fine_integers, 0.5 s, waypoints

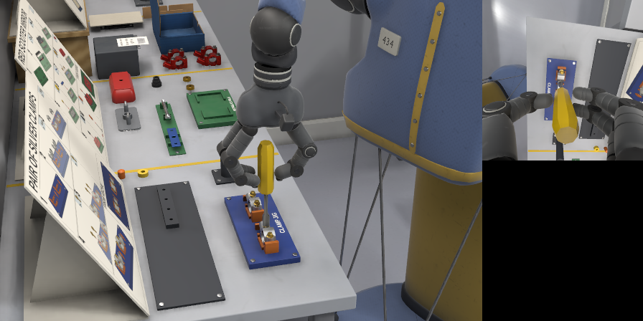R 580 81 135, 6 -2 -100, 92 -38 6, 30, tips 0 -27 158, 15 25 160, -15 25 160. Base. Camera 1287 977 813, -52 -70 -49, -80 60 -2
57962,8100,13465,25708,17185,586,2982,0,-2699,15804,1517,2535,16005,-1517,2532,16013,0,0,0

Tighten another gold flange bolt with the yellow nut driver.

57998,7999,13474,22398,21535,747,316,0,-875,15083,1517,1163,15423,-1517,1147,15431,2,-1,3
